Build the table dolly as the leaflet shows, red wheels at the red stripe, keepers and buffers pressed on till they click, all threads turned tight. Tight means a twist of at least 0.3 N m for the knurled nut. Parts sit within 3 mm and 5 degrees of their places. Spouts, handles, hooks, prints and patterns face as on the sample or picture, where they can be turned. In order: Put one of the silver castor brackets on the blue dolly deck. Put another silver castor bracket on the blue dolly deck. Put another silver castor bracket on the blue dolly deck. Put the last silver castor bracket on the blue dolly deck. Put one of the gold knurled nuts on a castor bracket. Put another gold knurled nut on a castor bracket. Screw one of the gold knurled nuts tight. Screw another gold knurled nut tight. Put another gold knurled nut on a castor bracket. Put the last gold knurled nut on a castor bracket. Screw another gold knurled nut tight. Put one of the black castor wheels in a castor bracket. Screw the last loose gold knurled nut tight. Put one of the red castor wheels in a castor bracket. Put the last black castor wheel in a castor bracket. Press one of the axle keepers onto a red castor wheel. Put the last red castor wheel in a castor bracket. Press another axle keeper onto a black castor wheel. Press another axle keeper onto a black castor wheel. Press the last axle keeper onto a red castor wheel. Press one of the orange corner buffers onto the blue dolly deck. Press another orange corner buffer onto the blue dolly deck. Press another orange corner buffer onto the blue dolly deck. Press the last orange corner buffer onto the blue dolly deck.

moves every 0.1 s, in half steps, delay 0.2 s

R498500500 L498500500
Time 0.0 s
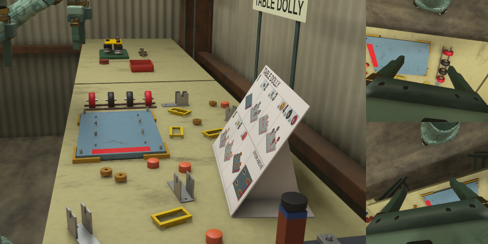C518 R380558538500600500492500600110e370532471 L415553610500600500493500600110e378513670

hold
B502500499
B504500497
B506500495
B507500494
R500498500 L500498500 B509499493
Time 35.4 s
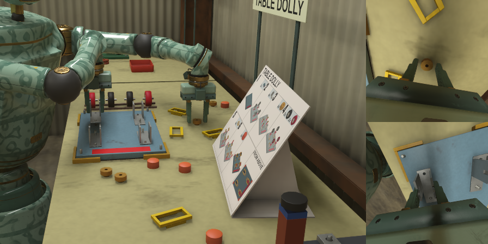C518 R428605594500600501598500519033e423564523 L513615603500600500598500518045e465559657

R498510500
R498508500
R500504500
hold
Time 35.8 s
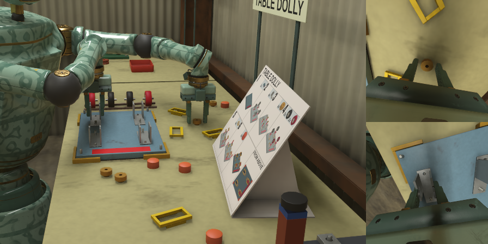C518 R428607594500600501598500519033e423566522 L513615603500600500598500518045e465559657

hold
R498500500500500500511 L500498500502500500460
L500498500502500500460
L498498500500500500464
hold
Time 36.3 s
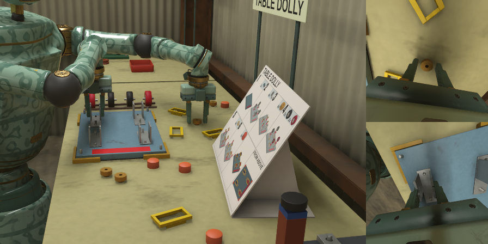C518 R428607594500600501598500519044e422566522 L513615603500600501598500518029e465559656

R498496502
R500472500
R500444498
R502422486
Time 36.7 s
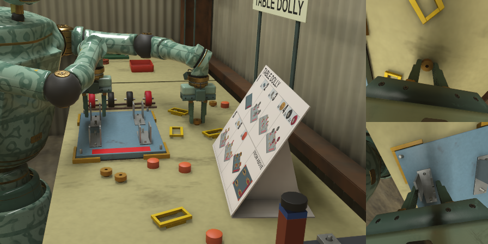C518 R428606594500600501598500519044e423564522 L513615603500600500598500518029e465559657

R507416469e496446476 L498496498
R515430439e484458450 L488478490500496500500
R521454412 L477460479500486500500
R521476398 L461458467500462500500
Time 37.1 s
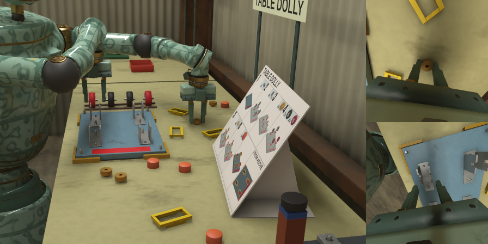C518 R430590589500600501598500519044e422553516 L513614603500600500598500519029e465558657

R523492395 L447466457500438500500
R527502395 L442474452500428500500
R524508393e448502425 L442478450500424502500
R524512393e447506431 L442480450500424502500
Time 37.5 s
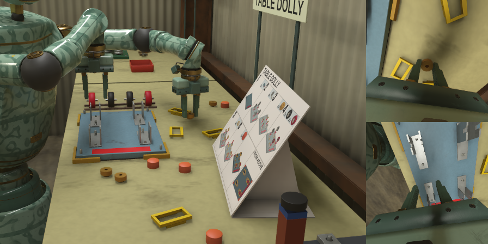C518 R436586567500600501598500519044e412549497 L504606595501600500586499551029e465550655

R525516395e446504439 L442482452500424500500
R525516397e445504446 L440484452500424500500
R525518395 L440484450498422500500
R525520397 L442486450498422500500
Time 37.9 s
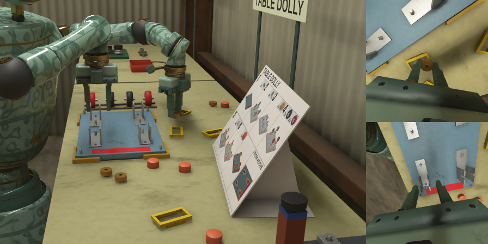C518 R443589540500600501598500519044e400551483 L490602582500600501537499593029e464542648

R525524397 L442490452500424500500
R524530401 L443494454500432500500
R522536406 L445498456498442500500
R518542420 L458508466498464500500
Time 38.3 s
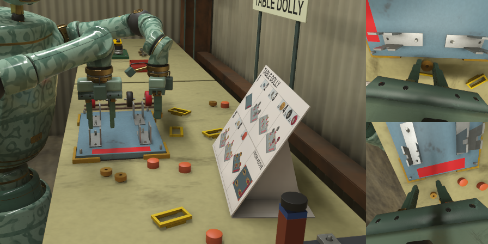C518 R448594520500600501598500519044e390552475 L478600572500600501487499599029e461534640

R515546439 L472514478500484500500
R511546464 L486510490
R506536483 L495504497
R501520494
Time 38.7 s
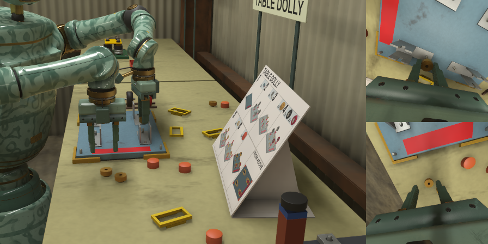C518 R453605503500600500598500519044e386556473 L470602565500600500464500593029e459533634

hold
hold
R498498502
hold
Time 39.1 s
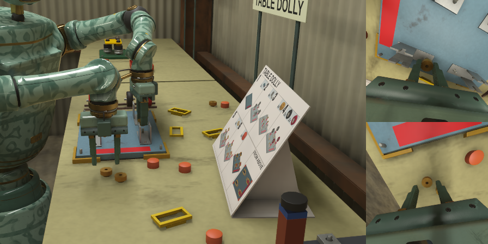C518 R453608503500600500598500519044e386557473 L471602565500600500464500593029e459533634

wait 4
L498498502
hold
hold
hold
R498514500 L500498500
R500526502
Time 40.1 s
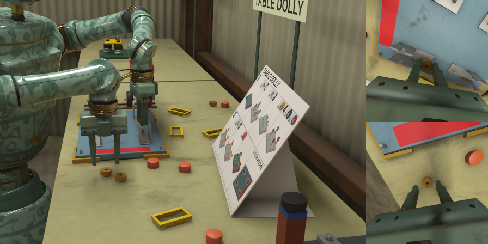C518 R453608503500600500598500519044e386557473 L470602565500600500464500593029e459533634

R500526500
R500518500
R498512500
R498508500
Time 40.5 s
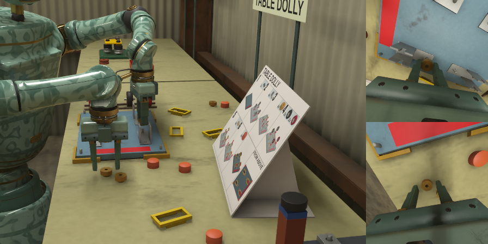C518 R453613503500600500598500519044e386560473 L471602565500600500464500593029e459533634

hold
hold
hold
R500498502500500500460
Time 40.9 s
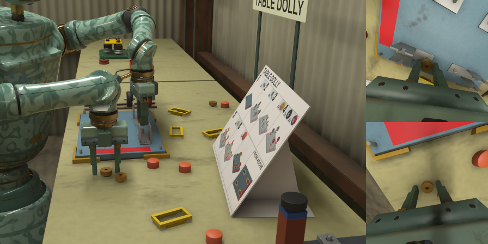C518 R453614503500600500598500519044e386561473 L471602565500600500464500593029e459533634

R500498500500500500460
R498500500500500500460
R498500500500500500490
R498490500500500500490
R498474500500500500490
